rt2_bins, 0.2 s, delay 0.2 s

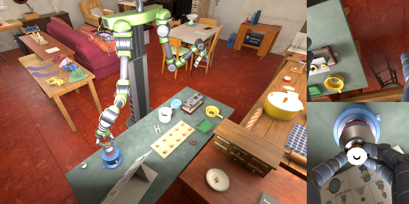R 459 -718 976, 0 1 -100, 26 97 1, 20, tips 0 -22 144, 12 16 145, -12 14 145. L 385 479 1068, 0 0 -100, 34 94 0, 126, tips 0 75 145, 12 -74 147, -12 -74 147. Base. Camera 1136 -902 1875, -56 51 -66, 69 72 -3

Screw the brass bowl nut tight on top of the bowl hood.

0 128 128 128 128 128 68 245 128 123 130 128 132 129 128 132 130 128 128 128 128 128 128 0 128 128 128 128 128 128 128 128 128 128 128 128
